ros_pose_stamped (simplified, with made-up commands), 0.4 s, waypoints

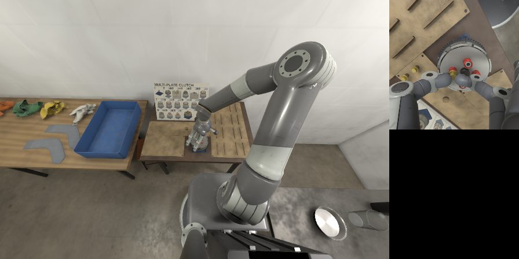R 454 119 111, 0 0 -100, -76 65 0, 4, tips 0 -16 158, 30 113 167, 0 11 160, -30 115 164. Camera 10 158 874, 55 1 -84, 3 -100 0
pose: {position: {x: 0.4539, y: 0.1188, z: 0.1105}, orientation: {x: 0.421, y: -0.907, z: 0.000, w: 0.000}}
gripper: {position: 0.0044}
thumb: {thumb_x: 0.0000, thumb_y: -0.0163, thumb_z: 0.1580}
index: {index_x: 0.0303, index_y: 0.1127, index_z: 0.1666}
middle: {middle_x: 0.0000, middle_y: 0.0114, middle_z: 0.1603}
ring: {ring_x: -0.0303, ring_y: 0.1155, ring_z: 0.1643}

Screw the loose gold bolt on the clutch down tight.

pose: {position: {x: 0.4553, y: 0.1193, z: 0.1105}, orientation: {x: 0.085, y: -0.996, z: 0.000, w: 0.001}}
gripper: {position: 0.0000}
thumb: {thumb_x: 0.0000, thumb_y: -0.0084, thumb_z: 0.1540}
index: {index_x: 0.0303, index_y: 0.1002, index_z: 0.1744}
middle: {middle_x: 0.0000, middle_y: 0.0011, middle_z: 0.1544}
ring: {ring_x: -0.0303, ring_y: 0.1028, ring_z: 0.1728}
